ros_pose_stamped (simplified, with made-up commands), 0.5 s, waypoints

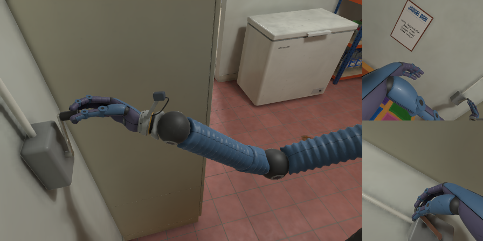R 1040 -429 1317, 92 27 28, 30 -95 -7, 17, tips 14 28 145, 26 54 141, 6 66 143, -10 54 137. L 605 171 1437, 54 -82 -19, -83 -55 3, 116, tips 15 27 139, 23 -111 142, 6 -111 142, -11 -111 137. Camera 905 24 1662, -18 -71 -68, -96 26 -2
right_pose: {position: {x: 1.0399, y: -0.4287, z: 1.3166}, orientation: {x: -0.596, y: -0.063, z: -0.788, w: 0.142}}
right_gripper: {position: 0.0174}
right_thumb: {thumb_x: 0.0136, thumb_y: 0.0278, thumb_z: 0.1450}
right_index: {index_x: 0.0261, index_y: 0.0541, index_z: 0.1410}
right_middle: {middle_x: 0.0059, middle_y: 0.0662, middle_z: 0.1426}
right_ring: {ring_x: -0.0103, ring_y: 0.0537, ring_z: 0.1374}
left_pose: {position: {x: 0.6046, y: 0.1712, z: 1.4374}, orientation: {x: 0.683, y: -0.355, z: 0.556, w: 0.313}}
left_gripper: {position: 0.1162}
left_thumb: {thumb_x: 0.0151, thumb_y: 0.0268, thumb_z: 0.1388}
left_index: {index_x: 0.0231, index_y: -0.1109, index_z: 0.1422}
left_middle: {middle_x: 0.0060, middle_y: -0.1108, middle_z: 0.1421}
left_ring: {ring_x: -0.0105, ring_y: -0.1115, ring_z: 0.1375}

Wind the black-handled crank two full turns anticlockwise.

right_pose: {position: {x: 1.0459, y: -0.3253, z: 1.2838}, orientation: {x: -0.585, y: -0.480, z: -0.626, w: -0.187}}
right_gripper: {position: 0.0024}
right_thumb: {thumb_x: 0.0196, thumb_y: 0.0697, thumb_z: 0.1370}
right_index: {index_x: 0.0197, index_y: 0.0338, index_z: 0.1306}
right_middle: {middle_x: 0.0058, middle_y: 0.0442, middle_z: 0.1346}
left_pose: {position: {x: 0.6051, y: 0.1706, z: 1.4372}, orientation: {x: 0.683, y: -0.355, z: 0.556, w: 0.313}}
